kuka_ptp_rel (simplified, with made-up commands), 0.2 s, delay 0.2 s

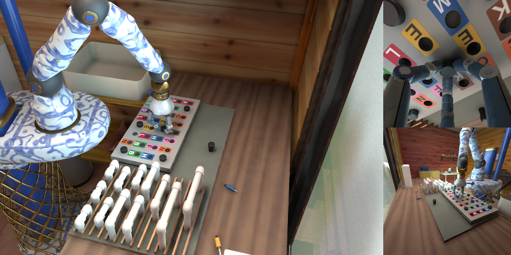R joints 18 34 31 124 -34 31 34, 432 53 57, 0 0 -100, 100 8 0, 18, tips 0 -16 145, 16 10 145, -14 9 145. Torso joints 549. Base. Camera 540 -948 920, 0 76 -65, 100 0 1

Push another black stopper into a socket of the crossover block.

PTP_REL {A1 0.69, A2 -0.93, A3 0.81, A4 0.19, A5 0.80, A6 0.68, A7 -0.65}
GRIP(0.0)
SET_thumb({thumb_x 0.0, thumb_y -29.4, thumb_z 20.0})
SET_index({index_x 35.2, index_y 21.0, index_z 31.1})
SET_middle({middle_x -34.5, middle_y 21.5, middle_z 31.2})
